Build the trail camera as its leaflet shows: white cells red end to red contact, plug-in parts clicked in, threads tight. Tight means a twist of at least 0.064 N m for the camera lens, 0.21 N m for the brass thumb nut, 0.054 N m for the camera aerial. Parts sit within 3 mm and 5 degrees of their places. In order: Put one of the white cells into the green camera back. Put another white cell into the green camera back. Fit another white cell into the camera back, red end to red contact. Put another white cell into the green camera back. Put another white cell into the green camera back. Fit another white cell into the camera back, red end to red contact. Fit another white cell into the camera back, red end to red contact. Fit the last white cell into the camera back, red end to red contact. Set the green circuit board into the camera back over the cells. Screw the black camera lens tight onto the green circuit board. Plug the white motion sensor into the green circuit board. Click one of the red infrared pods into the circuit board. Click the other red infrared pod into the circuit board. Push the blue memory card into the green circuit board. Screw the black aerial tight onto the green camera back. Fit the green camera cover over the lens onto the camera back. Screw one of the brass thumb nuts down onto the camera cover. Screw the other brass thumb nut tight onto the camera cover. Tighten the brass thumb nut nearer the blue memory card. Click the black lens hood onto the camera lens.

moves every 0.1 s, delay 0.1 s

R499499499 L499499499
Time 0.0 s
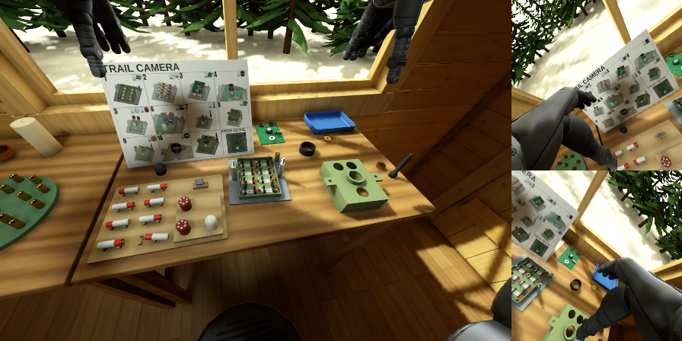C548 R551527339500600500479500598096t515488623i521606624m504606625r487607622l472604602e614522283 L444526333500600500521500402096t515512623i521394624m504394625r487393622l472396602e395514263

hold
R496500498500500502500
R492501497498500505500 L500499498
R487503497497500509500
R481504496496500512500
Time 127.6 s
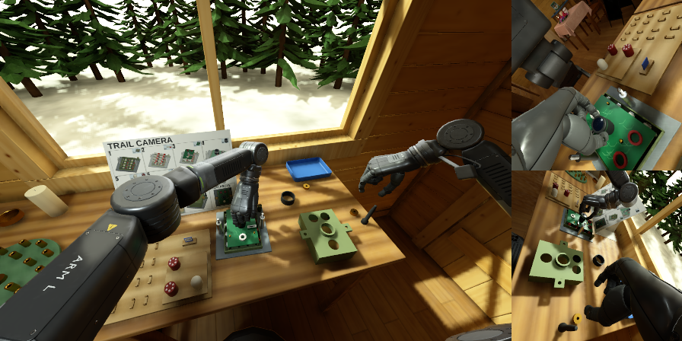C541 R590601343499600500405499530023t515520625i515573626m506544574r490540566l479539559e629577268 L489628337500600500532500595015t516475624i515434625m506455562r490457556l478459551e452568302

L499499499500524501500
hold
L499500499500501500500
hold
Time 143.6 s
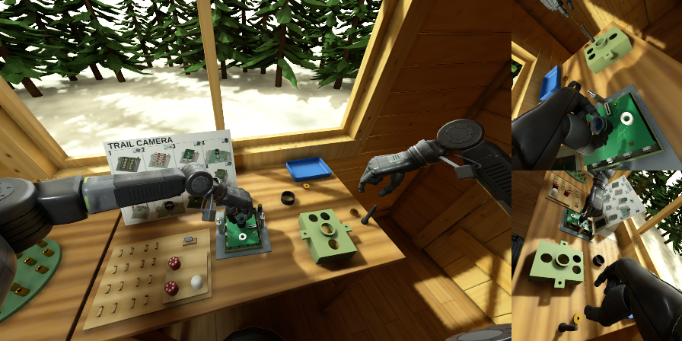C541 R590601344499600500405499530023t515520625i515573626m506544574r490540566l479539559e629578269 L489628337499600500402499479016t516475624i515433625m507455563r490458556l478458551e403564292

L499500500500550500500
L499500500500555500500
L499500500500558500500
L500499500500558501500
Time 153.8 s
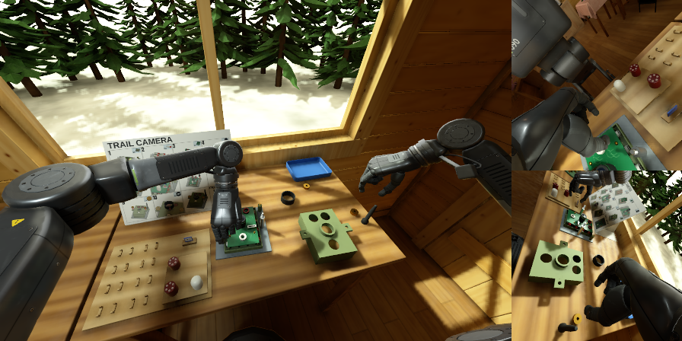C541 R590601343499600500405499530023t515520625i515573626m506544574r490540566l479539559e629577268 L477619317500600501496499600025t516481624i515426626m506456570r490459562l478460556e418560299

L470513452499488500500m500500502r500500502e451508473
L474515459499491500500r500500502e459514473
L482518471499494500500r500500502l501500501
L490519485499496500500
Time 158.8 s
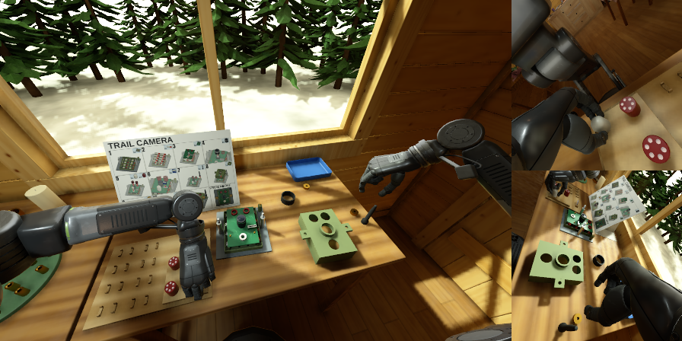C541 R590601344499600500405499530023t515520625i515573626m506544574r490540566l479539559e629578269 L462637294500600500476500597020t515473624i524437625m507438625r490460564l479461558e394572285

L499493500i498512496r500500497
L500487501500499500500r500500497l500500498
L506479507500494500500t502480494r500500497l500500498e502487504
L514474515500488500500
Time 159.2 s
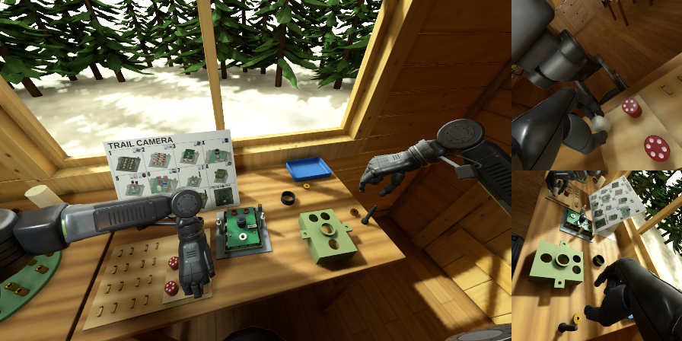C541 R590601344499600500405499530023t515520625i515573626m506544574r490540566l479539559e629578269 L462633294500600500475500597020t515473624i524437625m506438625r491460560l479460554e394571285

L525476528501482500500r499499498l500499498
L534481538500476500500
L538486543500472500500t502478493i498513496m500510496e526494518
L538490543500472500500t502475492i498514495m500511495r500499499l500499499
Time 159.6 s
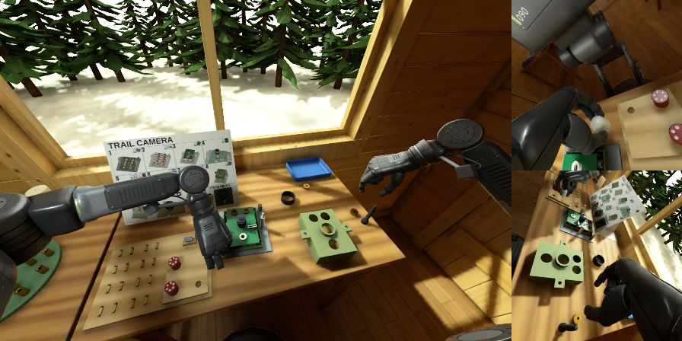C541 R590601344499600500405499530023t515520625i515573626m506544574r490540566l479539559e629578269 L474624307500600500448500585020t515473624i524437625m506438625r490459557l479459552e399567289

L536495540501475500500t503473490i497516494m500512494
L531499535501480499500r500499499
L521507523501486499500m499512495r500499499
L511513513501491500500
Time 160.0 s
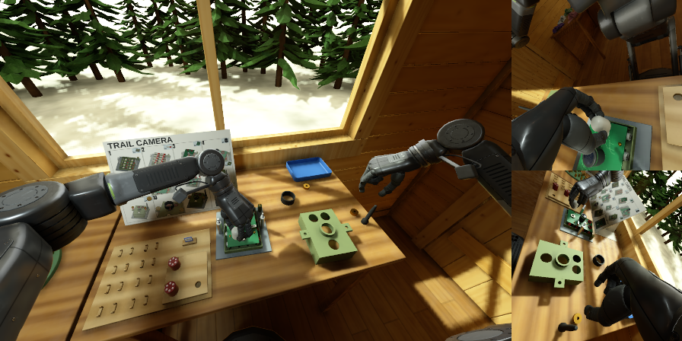C541 R590601343499600500405499530023t515520625i515573626m506544574r490540566l479539559e629578268 L489623324500600499423500563019t515473624i524437625m507439625r490458556l478458551e410566295

L504511504
hold
L499500499
hold
hold
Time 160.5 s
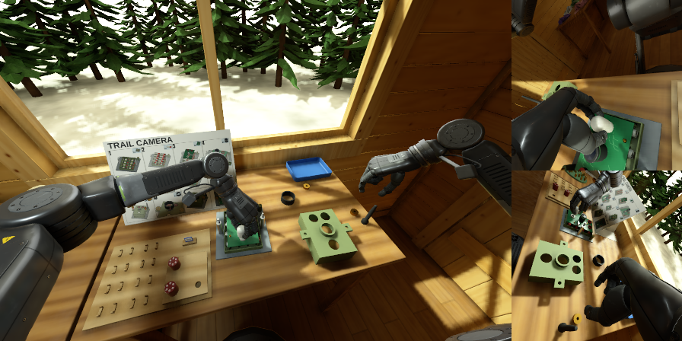C541 R590601343499600500405499530023t515520625i515573626m506544574r490540566l479539559e629578269 L491627326500600500419500559019t515472624i524437625m506439625r490458556l478458551e413569296

L500500498
L501501498e502497501
L501503499
L500504499
L499505499
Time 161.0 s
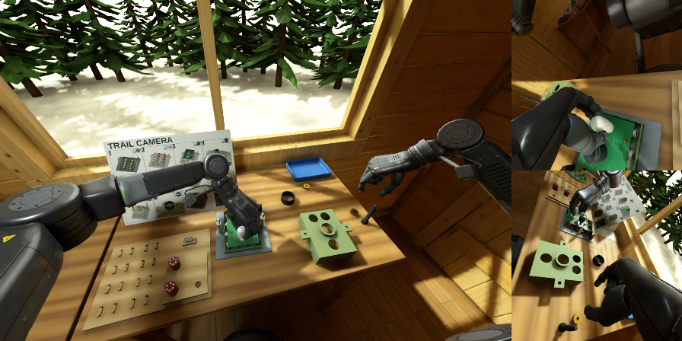C541 R590601344499600500405499530023t515520625i515573626m506544574r490540566l479539559e629578269 L491628326500600500419500559019t515472624i524437625m506439625r490458556l478458551e414568297

L499505499
L499504499
L499505499
L499505499
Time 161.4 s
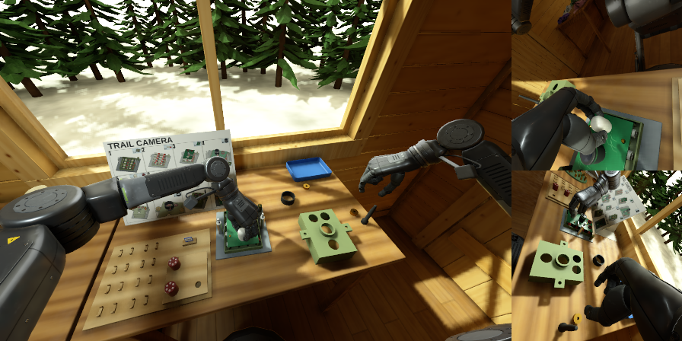C541 R590601344499600500405499530023t515520625i515573626m506544574r490540566l479539559e629578269 L491630326500600500419500559019t515472624i524437625m506439625r490458556l478458551e414570297

L499507499
L499509499
L499511500
L498512500
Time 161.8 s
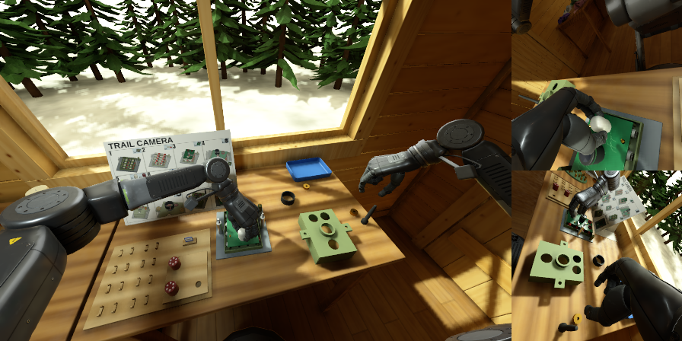C541 R590601344499600500405499530023t515520625i515573626m506544574r490540566l479539559e629578269 L491631326500600500419500559019t515473624i524438625m506439624r490458556l478458551e414571297

L498514500t503472490i498514495r500499500
L499500500500500500500
hold
L499501500
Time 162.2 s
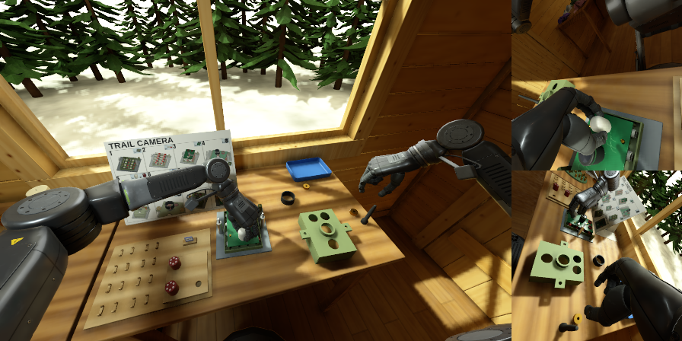C541 R590601344499600501405499530023t515520625i515573626m506544574r490540566l479539559e629578269 L492631326500600501419500559019t515473624i524438625m506440624r490457556l478458551e414571297

hold
hold
hold
L499499499
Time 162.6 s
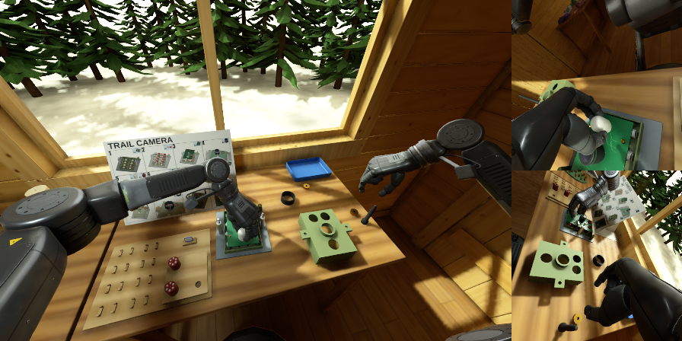C541 R590601344499600500405499530023t515520625i515573626m506544574r490540566l479539559e629578269 L491630326500600500419500559019t515473624i524438625m506439624r490457556l478458551e414571297

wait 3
L499500500t502480494i498510497m500509496
L498501500500499500500t500494499i499503499m500503499
Lt500501500i500499500m500499500
L498500499500500500500t500501500i500499500m500499500
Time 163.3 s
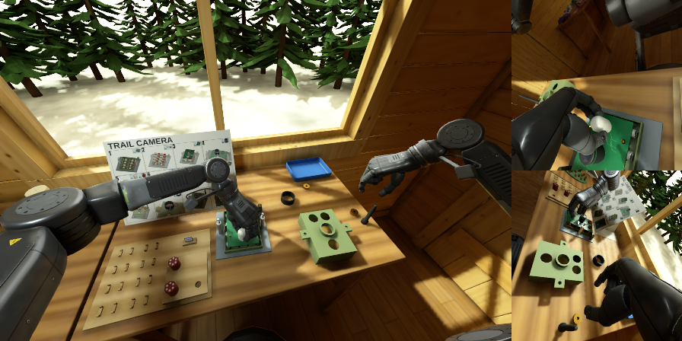C541 R590601344499600500405499530023t515520625i515573626m506544574r490540566l479539559e629578269 L491630326500600500419500559020t515473624i524437625m506439625r490457556l478458551e414571296

L499494500t500502500i500499500m500498500
L498487499t500502500i500498500m500498500
L492476494t500505500i500493500m500492500r500501502l500501501
L483470487500498500500t500505500i500492500m500491500r500503503
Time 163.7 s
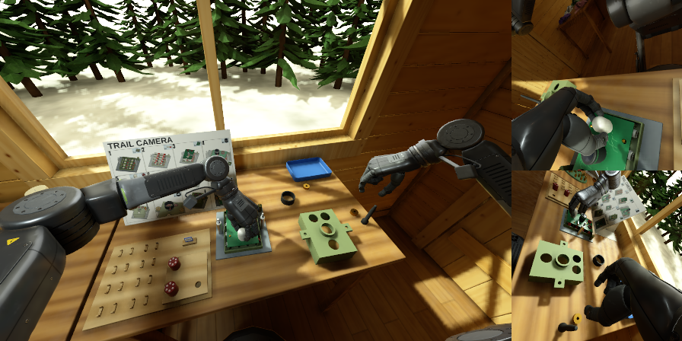C541 R590601343499600500405499530023t515520625i515573626m506544574r490540566l479539559e629578268 L491628326500600500419500559025t515476624i525434625m506436625r490457556l478458551e413570296

L469475476500496500500i499494500m500493500r500503504l501502505e462484482
L456487465500496500500r500501506l501501504e450488471
L448498459500495500500r500500505e446495462
L448504459500494500500r500500504l500500502e449499456
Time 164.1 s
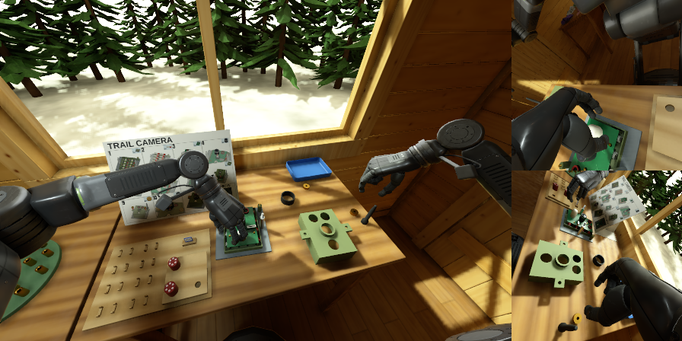C541 R590601343499600500405499530023t515520625i515573626m506544574r490540566l479539559e629578268 L479619316500600500417500555038t515480624i524427625m506427625r490460561l479461555e398564289

L449508459499494500500m501499500e454501452
L450510460499495500500r500500502l500500502e458502448
L454512464499496500500t500499500l500500502e466503450
L461514470499496501500
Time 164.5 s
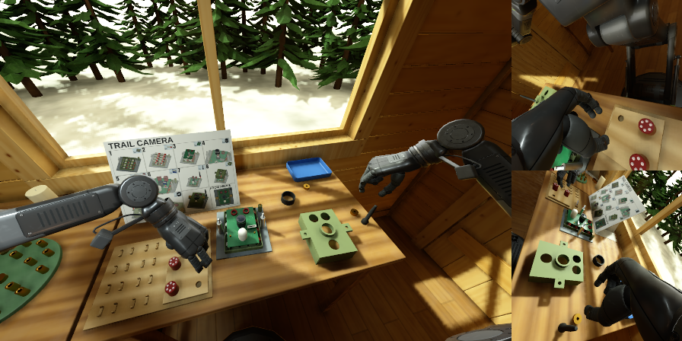C541 R590601344499600500405499530023t515520625i515573626m506544574r490540566l479539559e629578269 L458622300500600501412500548039t515481624i524427625m506426625r490460565l478461558e377564268

L475518481
L486520490500499500500
L495513497
L498504499
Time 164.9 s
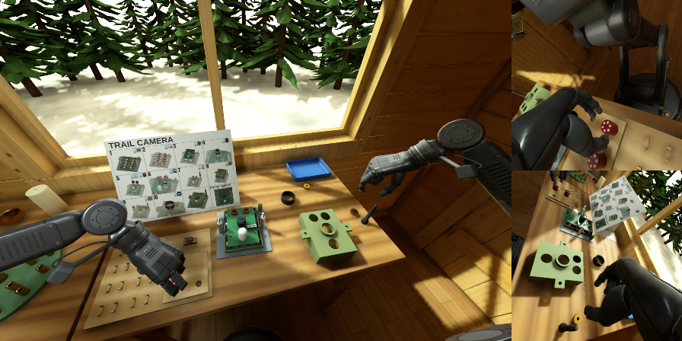C541 R590601344499600500405499530023t515520625i515573626m506544574r490540566l479539559e630578269 L446629291500600500411500545038t515480624i524427625m507426625r490460566l478461559e370566255

hold
hold
L500505500499500500500
L501510500
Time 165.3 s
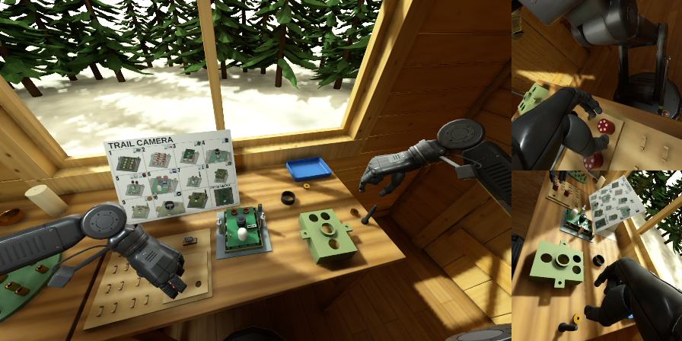C541 R590601344499600500405499530023t515520625i515573626m506544574r490540566l479539559e630578269 L446630291500600500410500545038t515480624i524427625m507426625r490460566l478461559e370567254

L501513500
L500512500
hold
L499502499
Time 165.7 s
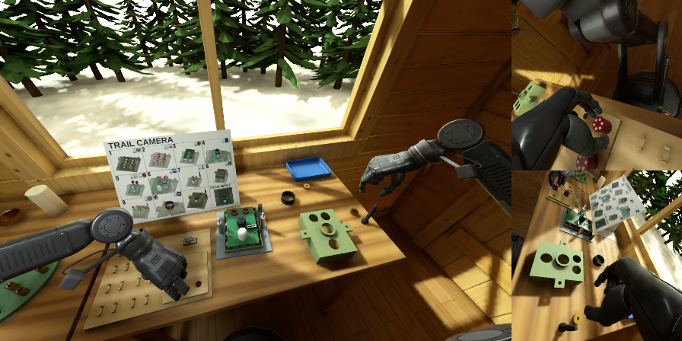C541 R590601344499600500405499530023t515520625i515573626m506544574r490540566l479539559e630578269 L446635291500600499410500545038t515480624i524427625m507426625r490460566l478461559e371569255

hold
hold
L499499500500499500500t500498500i500503500m500502500
Lt500496500i500505500m500505500
Li500505500
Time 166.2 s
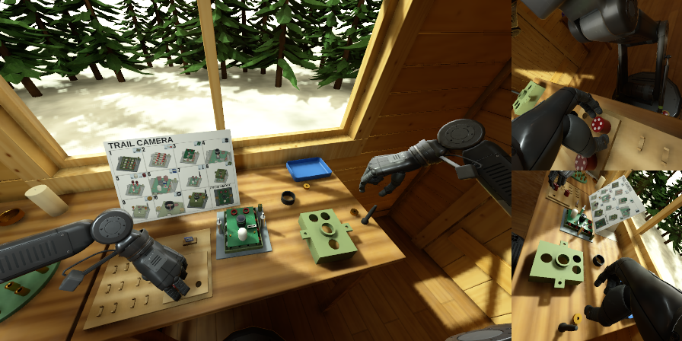C541 R590601344499600500405499530023t515520625i515573626m506544574r490540566l479539559e630578269 L446636291500600499410500544037t515479624i524427625m507427625r490460566l478461559e371569255

Lt500497500i500505500m500505500
L499500500500501500500t500497501i500505500m500505500
Li500505500m500505500
Lt500497500i500505500m500505500
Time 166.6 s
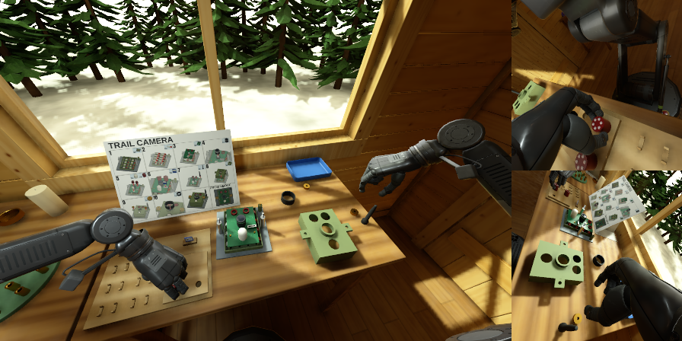C541 R590601344499600500405499530023t515520625i515573626m506544574r490540566l479539559e630578269 L446636291500600499410500544025t515475624i524435625m507434625r490460566l478461559e371569255

Lt500499500i500501500m500505500
Lm500502500
Lt501487497i499506498m499504498r500500499
Lt502478494i499511497m499508496r500500497l501500497
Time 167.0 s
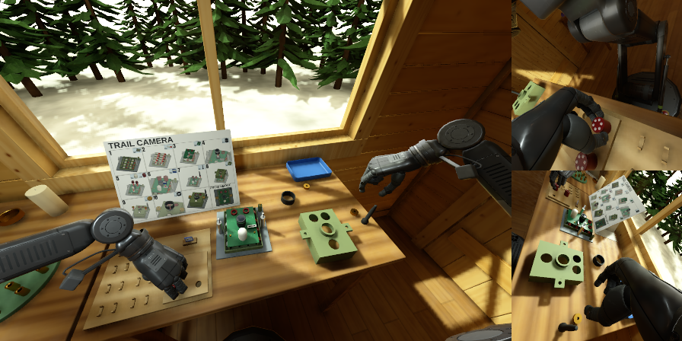C541 R590601344499600500405499530023t515520625i515573626m506544574r490540566l479539559e629578269 L446636291500600499410500545023t515475625i524436626m507437626r490460566l478461559e371570256

Lt501480494i499510497
L500499500t501479493i498511496m500509496r500500497
Lr500500497l500500498
L499498500r500500497l500500498
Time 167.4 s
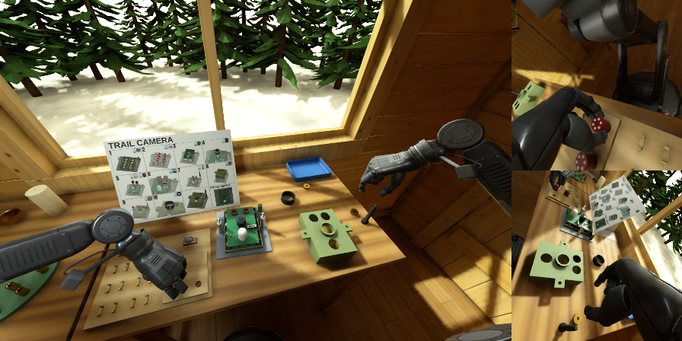C541 R590601344499600500405499530023t515520625i515573626m506544574r490540566l479539559e630578269 L446636291500600499410500545019t515472624i524438625m506438625r490460563l479461556e371570256

L499493499t502480494r500500497l500499498
L500486500
L504478506r500499497l500499498e502488507
L511471515
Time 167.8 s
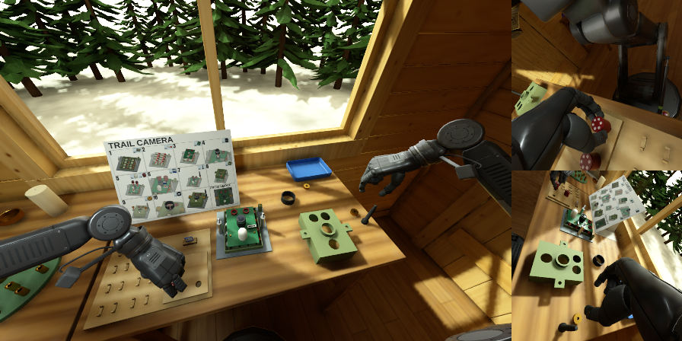C541 R590601344499600500405499530023t515520625i515573626m506544574r490540566l479539559e630578269 L447632291500600499410500544019t515472624i524438625m506438625r491460559l479460554e371569255

L520472528
L529476539r499499499l500499498
L534482545
L536485548e535494545
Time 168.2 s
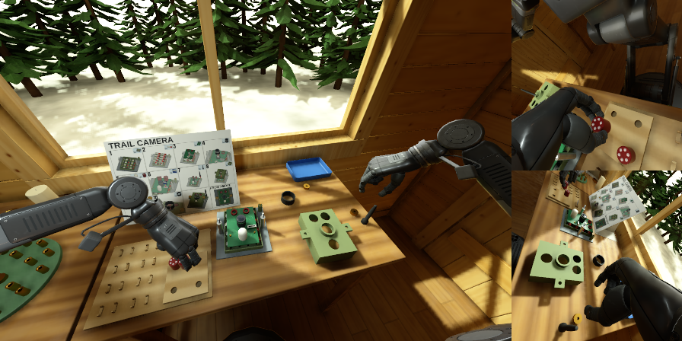C541 R590601344499600500405499530023t515520625i515573626m506544574r490540566l479539559e630578269 L456621304500600499411500545019t515472624i524438625m506438625r490459557l478459551e377565267

L536488548t502478493r500499499e540495543
L535489547t502475491i498513496m499511495e543497539
L536490548t502473490i498514495m499512494r500499499e546498536
L535492547t503471489i498515495m499513494e550498533
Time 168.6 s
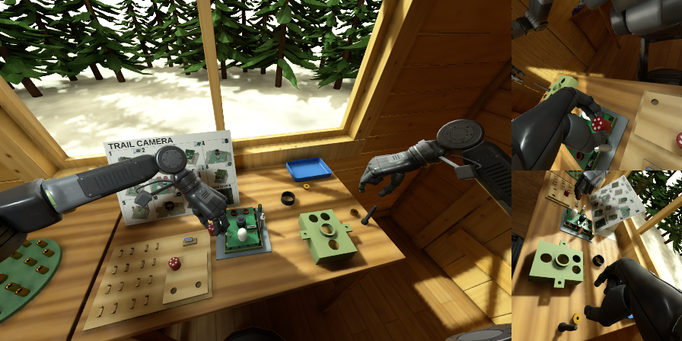C541 R590601344499600500405499530023t515520625i515573626m506544574r490540566l479539559e629578269 L472616325500600499411500545019t515472624i524438625m506438625r490458556l478458551e394563286

L536495548e556499530
L535500546e559501525
L530512539e556507518
L522520530
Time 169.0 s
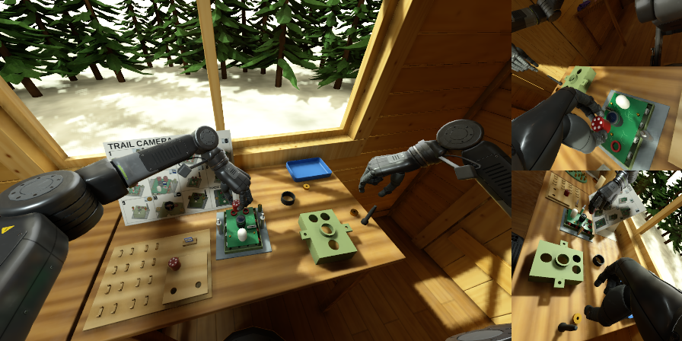C541 R590602344499600500405499530023t515520625i515573626m506544574r490540566l479539559e629578268 L488616345500600498411500545018t515471624i524438625m505438625r490457556l478458550e417563298

L511524517502500500500
L503522506
L498515500
hold
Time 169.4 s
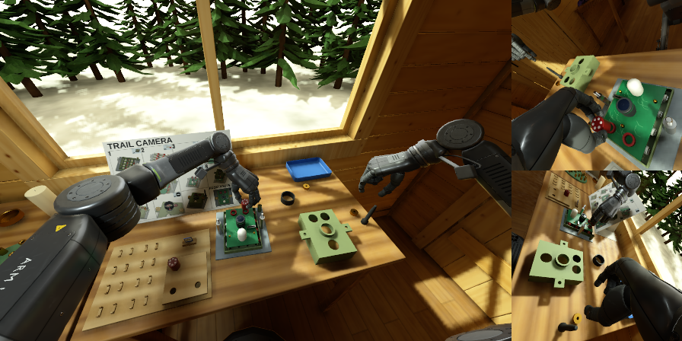C541 R590601343499600500405499530023t515520625i515573626m506544574r490540566l479539559e629578268 L492625351500600500410500545018t515471624i524438625m505438625r490457556l478458550e431568301

hold
hold
L500499499
L500500498t502472489
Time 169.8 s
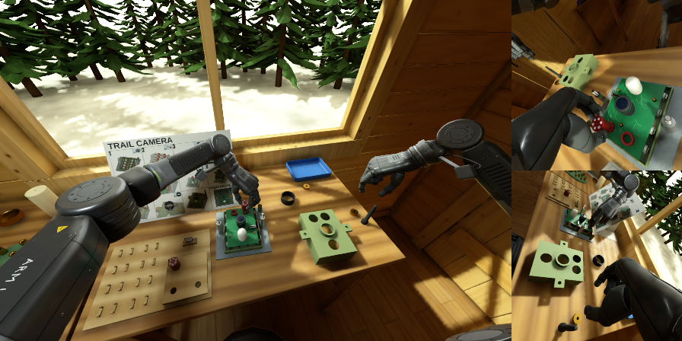C541 R590601343499600500405499530023t515520625i515573626m506544574r490540566l479539559e629578268 L492626351500600500410500545018t515471624i524438625m505438625r490457556l478458550e431569301

L500501497
L500502497
L499504498
L499505498
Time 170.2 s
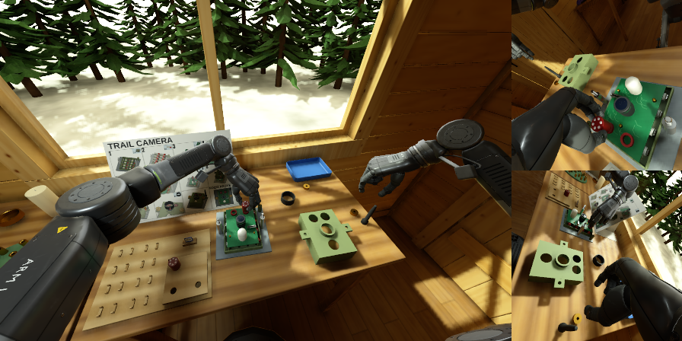C541 R590601343499600500405499530023t515520625i515573626m506544574r490540566l479539559e629578268 L493627351500600500410500545018t515471624i524438625m505438625r490457556l478458550e431569301

L499505499
L499504499
L500504499
L500505499
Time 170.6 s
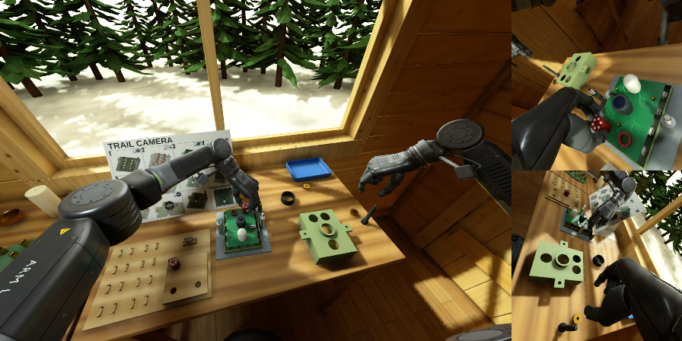C541 R590601343499600500405499530023t515520625i515573626m506544574r490540566l479539559e629578269 L493629351500600500410500544018t515471624i524438625m505438625r490457556l478458550e431571301

L499508499
L499510499
L499512499
L499514499
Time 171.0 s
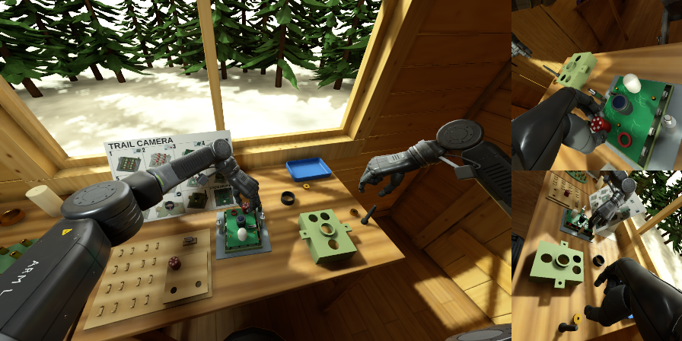C541 R590601344499600500405499530023t515520625i515573626m506544574r490540566l479539559e629578269 L493630352500600500410500544018t515472624i524438625m505438624r490457556l478458550e432571302

L499515499
L499500501500500500500
L499500500
hold
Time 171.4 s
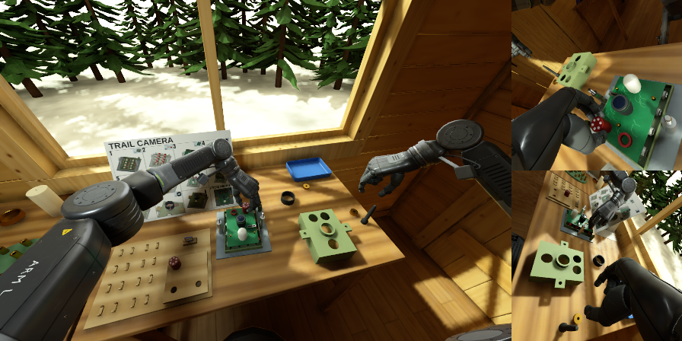C541 R590601344499600500405499530023t515520625i515573626m506544574r490540566l479539559e629578269 L493629352500600501410500545018t515472624i525438625m505438624r490457556l478458550e432571302

hold
hold
hold
L499499500
hold
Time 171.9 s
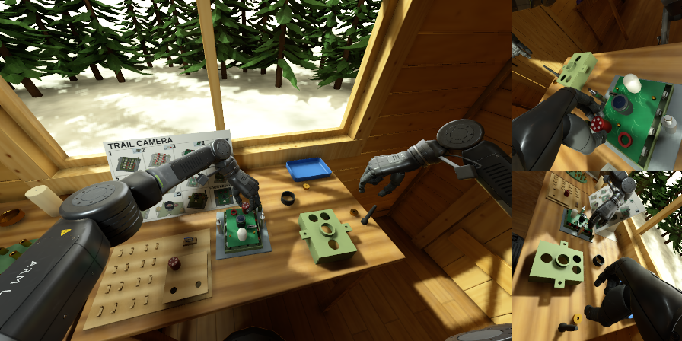C541 R590601344499600500405499530023t515520625i515573626m506544574r490540566l479539559e629578269 L493629351500600500410500544018t515472624i525438625m505438624r490457556l478458550e432571301

hold
hold
L499499499
hold
hold
